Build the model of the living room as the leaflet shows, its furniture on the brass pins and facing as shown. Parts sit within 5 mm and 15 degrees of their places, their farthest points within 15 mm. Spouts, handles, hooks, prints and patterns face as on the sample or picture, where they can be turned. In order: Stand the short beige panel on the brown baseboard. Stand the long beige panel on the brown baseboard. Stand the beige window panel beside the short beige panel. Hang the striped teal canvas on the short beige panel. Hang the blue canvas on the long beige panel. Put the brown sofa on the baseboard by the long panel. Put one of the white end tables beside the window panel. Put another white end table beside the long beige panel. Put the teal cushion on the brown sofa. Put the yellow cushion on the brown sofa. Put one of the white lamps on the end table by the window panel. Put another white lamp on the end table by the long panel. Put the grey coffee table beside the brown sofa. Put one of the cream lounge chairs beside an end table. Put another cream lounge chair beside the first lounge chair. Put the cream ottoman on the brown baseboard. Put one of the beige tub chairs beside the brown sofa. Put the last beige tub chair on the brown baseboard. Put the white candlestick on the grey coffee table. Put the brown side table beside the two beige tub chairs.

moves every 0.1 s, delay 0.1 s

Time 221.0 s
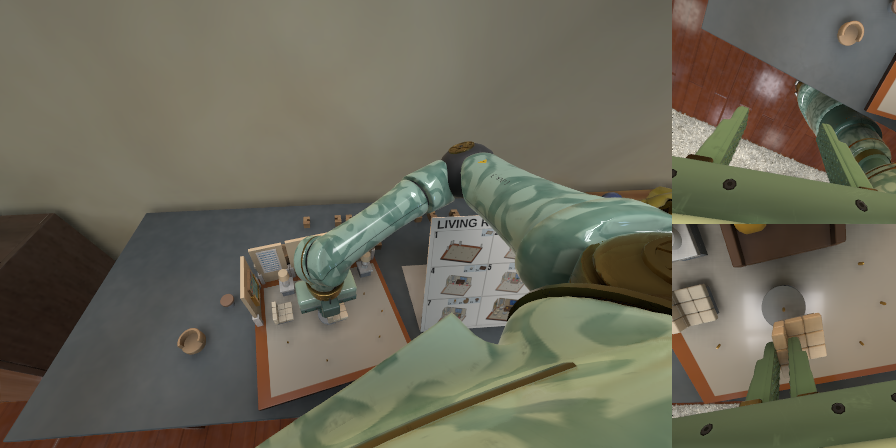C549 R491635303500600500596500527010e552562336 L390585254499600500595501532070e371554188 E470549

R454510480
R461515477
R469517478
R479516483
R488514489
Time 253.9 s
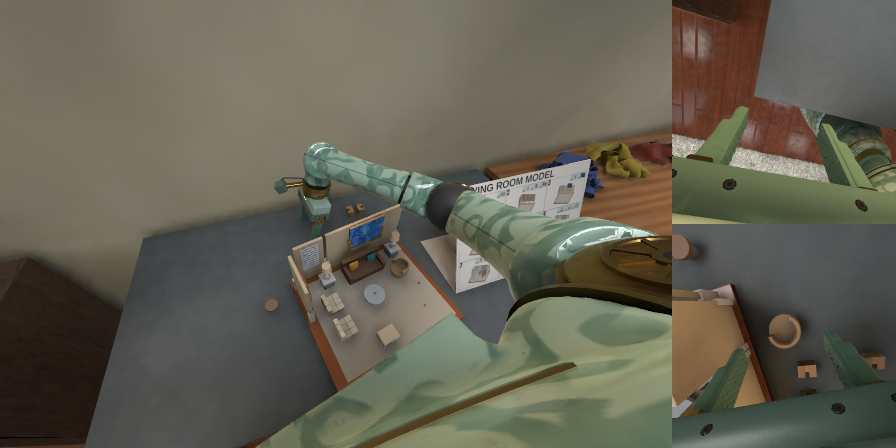C549 R477635360478597489457501590077e550581327 L390585254500600500595500532070e371554188 E470549

R500528499501499500500
R502514500
R502506499
hold
hold
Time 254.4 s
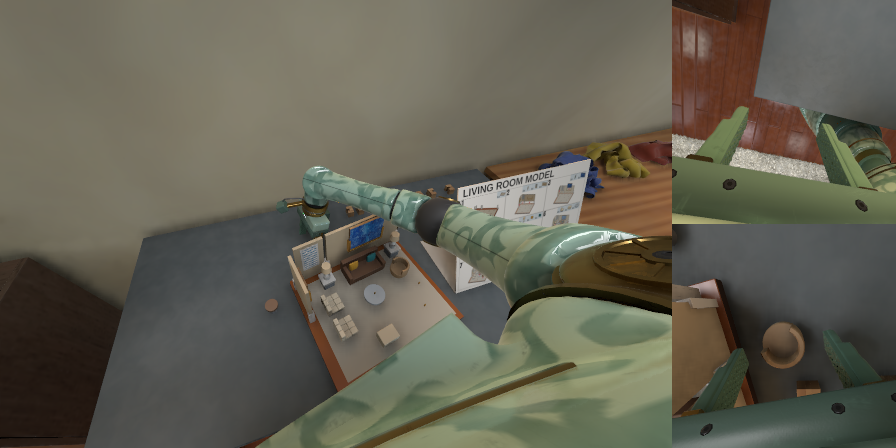C549 R477645360478597489455500589077e548583325 L390585254500600500595500532070e371554188 E470549

hold
hold
R502507499500501500500
R503515497500502500500
R503522497
R501524498
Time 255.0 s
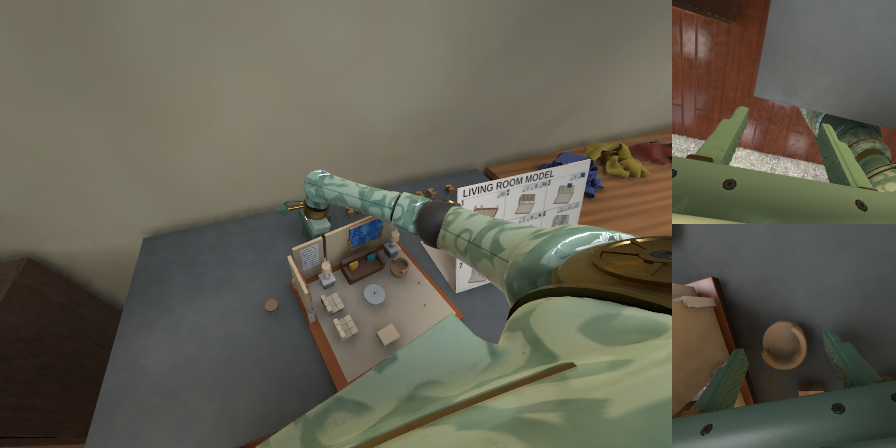C549 R477648359478597489457500590077e549585325 L390585254500600500595500532070e371554188 E470549

R500522500
R500518500
R501510500
hold
hold
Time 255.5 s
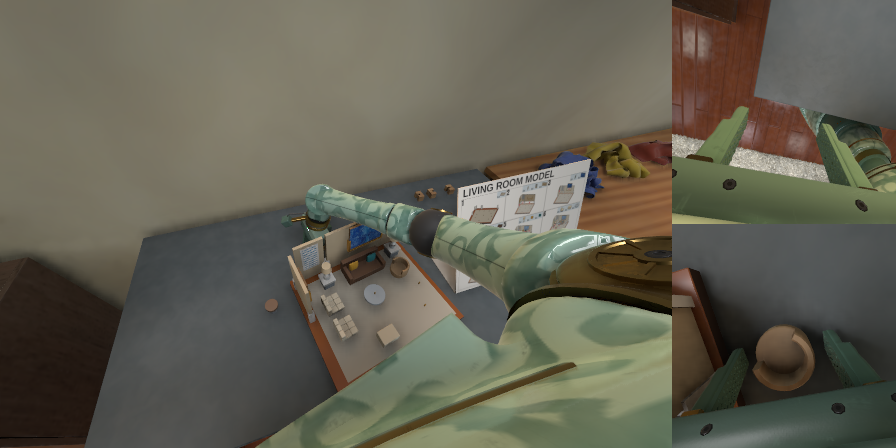C549 R478658359478597489457500590077e546588322 L390585254500600500595500532070e371554188 E470549

R500500500500500501460
R500500500500500501460
R500500500500500500460
R500499500500500500490
R500499499500500500490
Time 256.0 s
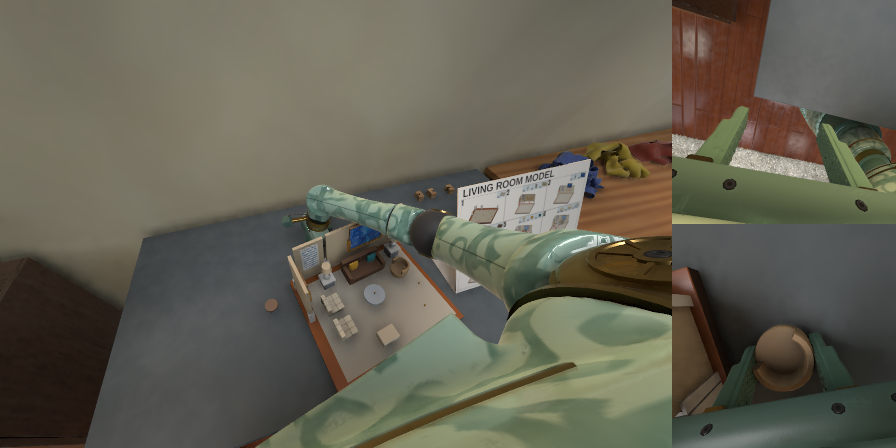C549 R478658359477597489457500590051e546588322 L390585254500600500595500532070e371554188 E470549

R500499499500500500490
hold
hold
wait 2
R501489500
R501478500
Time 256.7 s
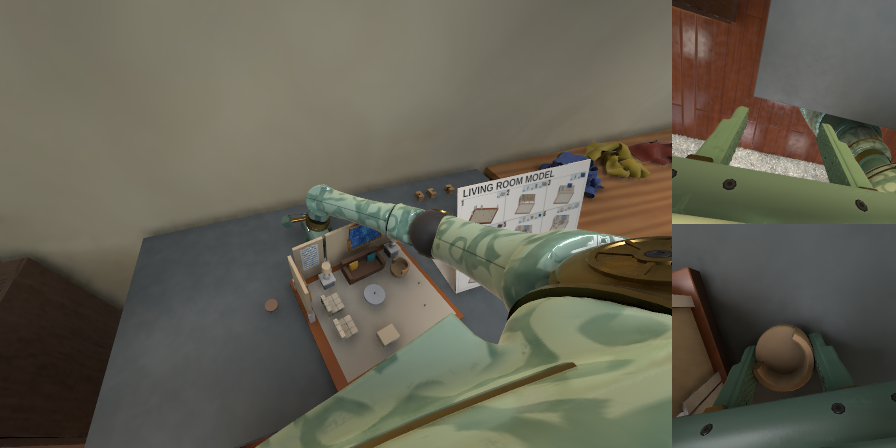C549 R478658359477597489457500590051e546588322 L390585254500600500595500532070e371554188 E470549

R502464501
R503455502500501500500
R506448504
R509446505499502500500
R513448507499503500500
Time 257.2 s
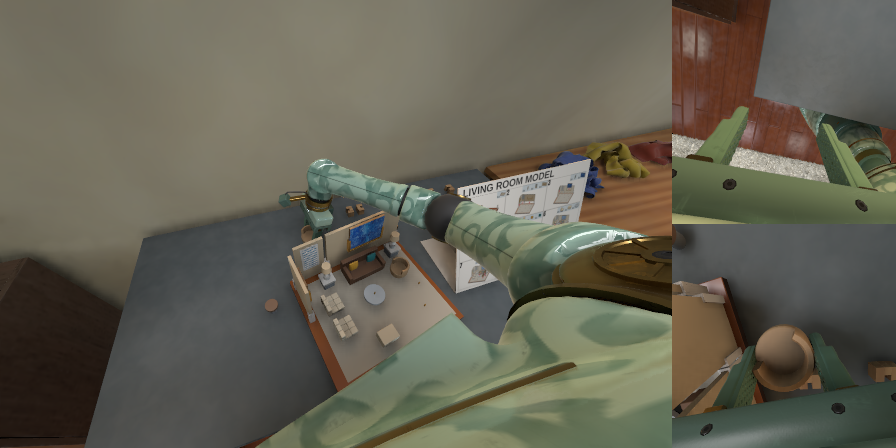C549 R479637360477597490458499591051e553582326 L390585254500600500595500532070e371554188 E470549

R518449507499503500500
R527453501499504500500
R534459493500506500500
R540469482500507500500
R542478473499507500500
